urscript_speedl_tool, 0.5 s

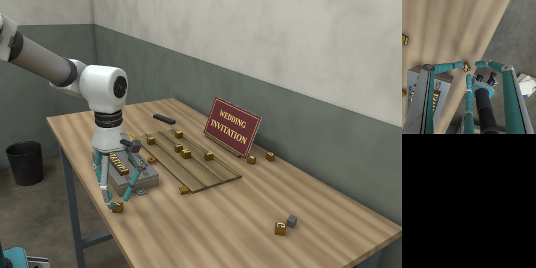R -194 485 694, 0 100 1, -91 1 -42, 34, tips 0 -23 200, 20 12 199, -20 11 199. Base. Camera 529, 1 40 92, 100 -3 0

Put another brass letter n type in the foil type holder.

speedl(in_tool([-0.003, 0.001, 0.038, 0.00, 0.00, 0.04]), a=5)
rq_move(206)
set_thumb([0.000, 0.000, 0.000])
set_index([0.000, 0.000, 0.000])
set_middle([0.000, 0.000, 0.000])
set_base([0.000, 0.000, 0.000])
